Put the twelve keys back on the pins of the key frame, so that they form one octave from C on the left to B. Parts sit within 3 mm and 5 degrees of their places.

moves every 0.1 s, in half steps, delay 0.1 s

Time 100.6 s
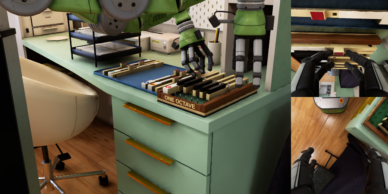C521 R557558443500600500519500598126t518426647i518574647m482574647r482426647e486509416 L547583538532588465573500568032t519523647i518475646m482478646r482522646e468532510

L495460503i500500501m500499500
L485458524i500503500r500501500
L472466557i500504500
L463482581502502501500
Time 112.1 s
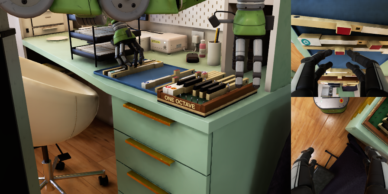C521 R557558443500600500519500598126t518426647i518574647m482574647r482426647e486509416 L483589592530589466575500566036t519526647i518474647m482474646r482526646e452528537

L498500499
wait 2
Lt500497500i500503500m500502500r500498500
Lt500492500i500509500m500508500r500492500
Lt500497500i500503500m500503500r500497500
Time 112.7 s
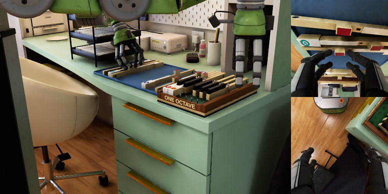C521 R557558443500600500519500598126t518426647i518574647m482574647r482426647e486509416 L483590592530589466575500566035t519525647i518474647m482474646r482526646e452529536

Lt500492498i500512497m500512497r500488497
Lt500498500i500503500m500502500r500498500
Lt500501500i500500501m500503501r500497501
Li500499500m500502501r500498501
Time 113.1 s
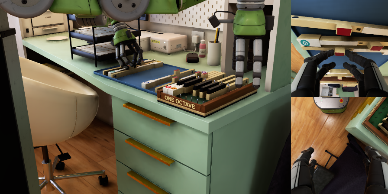C521 R557558443500600500519500598126t518426647i518574647m482574647r482426647e486509416 L483590592530589466575500566023t519520646i518481646m482483645r482517645e452529536

Lt500491497i500514495m500511496r500489496
Lt500480492i500529487m500525488r500475488
Lt499471486i500539477m500534479r500466479
L498496499i500538478m500525484r500475484
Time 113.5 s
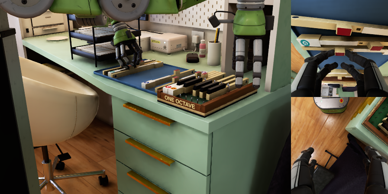C521 R557558443500600500519500598126t518426647i518574647m482574647r482426647e486509416 L483590591530589466575500566021t519519646i518482646m482493642r482507642e452529536

L498490499t500472486i500539478m500524486
L497480497i500538478m500523486r500477486
L497464497
L498448496500498500500
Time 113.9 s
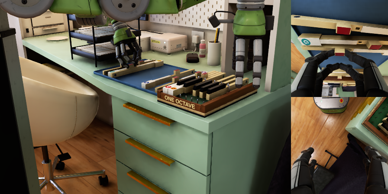C521 R557558443500600500519500598126t518426647i518574647m482574647r482426647e486509416 L483588592530589466575500566019t519518646i518482646m482495641r482505641e452528536

L506428492500488500500t500474487i500537479m500522487r500478487
L515418481500476500500
L536428459502458504500e501494442
L555450439503442505500i500536480m500521487
